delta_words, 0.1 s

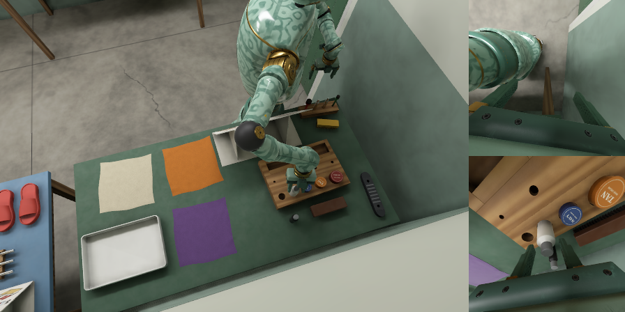R 262 1092 307, -1 95 -30, 100 0 -4, 48. L 471 1153 965, 0 100 0, 100 0 5, 110. Base. Camera 2000, 0 92 39, 100 0 0

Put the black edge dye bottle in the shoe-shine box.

R up 34 near 6 tipaway 1 cw 2 L right 0 B500500500
